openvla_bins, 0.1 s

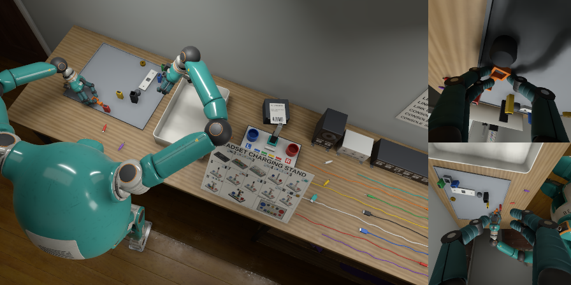R -209 -241 1376, -53 29 80, -17 89 -43, 35, tips 0 -27 146, 12 26 147, -12 26 147. L -604 -222 1679, 41 54 73, 12 -83 55, 23, tips 0 21 145, 12 -21 147, -12 -16 145. Base. Camera 1492, 6 -41 -91

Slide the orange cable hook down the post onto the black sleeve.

123 127 134 128 128 128 72 128 128 128 128 128 128 128 128 128 128 126 123 128 128 128 11 128 128 128 128 129 127 128 128 128 128 128 128
